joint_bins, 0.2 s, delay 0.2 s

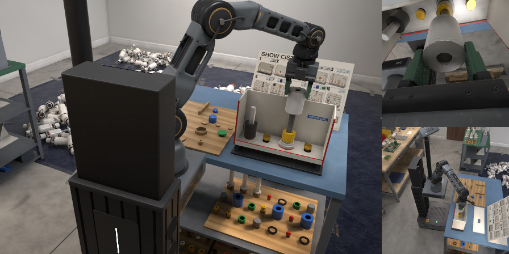R joints 48 20 87 0 73 -46, 375 -350 276, 0 0 -100, -3 -100 0, 56. Torso joints 483. Base. Camera -730 -365 701, 83 29 -48, 35 -94 3

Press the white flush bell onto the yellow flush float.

128 133 136 128 115 128 125 128 128 128 128
